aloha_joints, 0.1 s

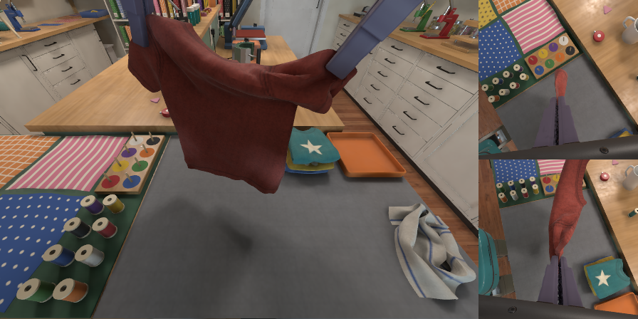R joints 152 45 -107 101 -39 84 -7, 369 -117 1190, 17 38 -91, 91 -42 0, 3. L joints 135 13 -104 58 115 -115 -73, 496 156 1191, 11 23 -97, 91 -42 0, 3. Torso joints 286. Base. Head 0 46. Camera 151 0 1257, 70 0 -72, 0 -100 0
[2.361, 0.219, -1.818, 1.016, 2.005, -2.010, -1.274, 0.02, 2.653, 0.781, -1.874, 1.768, -0.675, 1.466, -0.125, 0.02, 0.286, 0.000, 0.000, 0.000, -0.001, 0.798]

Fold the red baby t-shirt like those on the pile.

[2.361, 0.219, -1.818, 1.016, 2.005, -2.011, -1.275, 0.00, 2.656, 0.826, -1.871, 1.795, -0.679, 1.457, -0.128, 0.00, 0.286, 0.000, 0.000, 0.000, -0.001, 0.800]
